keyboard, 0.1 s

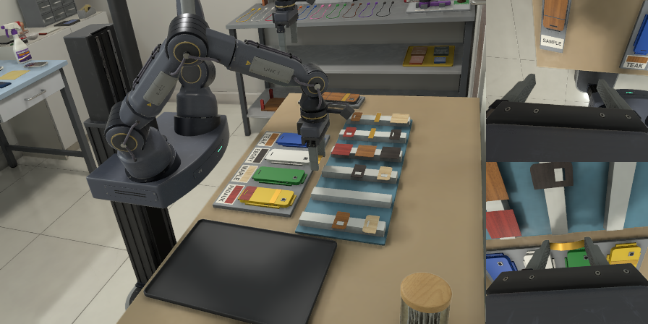R 111 651 1097, 1 100 -1, -38 0 -93, 60. L 90 484 1592, 0 100 0, -38 0 -92, 110. Base. Camera 712, -7 50 86, 99 14 0

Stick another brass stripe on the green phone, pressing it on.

R> a20 f1 w1 x1
